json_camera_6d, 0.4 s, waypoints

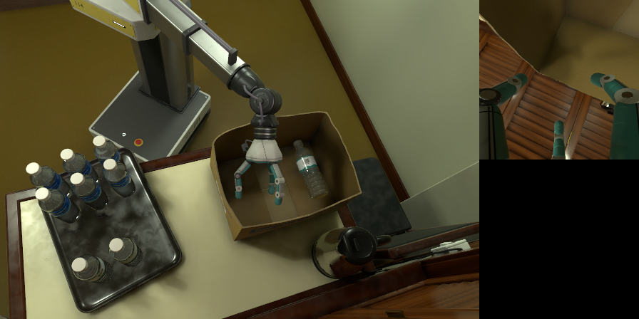R 62 93 903, -3 99 14, 100 2 6, 111, tips 0 -63 147, 55 31 147, -55 32 147. Camera 1090, 9 -40 -91
{"arm": {"position": [0.062, 0.093, 0.903], "rotation": [-0.052, -0.144, 0.988, 0.998, 0.018, 0.055], "gripper": 0.111, "thumb": [0.000, -0.063, 0.147], "index": [0.055, 0.031, 0.147], "middle": [-0.055, 0.032, 0.147]}}

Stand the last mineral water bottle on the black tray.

{"arm": {"position": [0.179, 0.055, 1.015], "rotation": [-0.181, -0.547, 0.817, 0.981, -0.158, 0.111], "gripper": 0.111, "thumb": [0.000, -0.063, 0.147], "index": [0.055, 0.031, 0.147], "middle": [-0.055, 0.031, 0.147]}}
